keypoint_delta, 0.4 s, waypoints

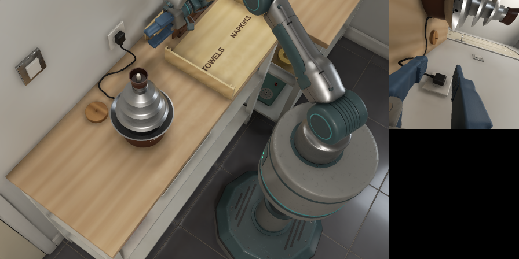R -88 1150 960, -74 12 -67, -10 -99 -6, 56. Base. Camera 1329, 5 89 46, 100 -6 0

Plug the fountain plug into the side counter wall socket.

done
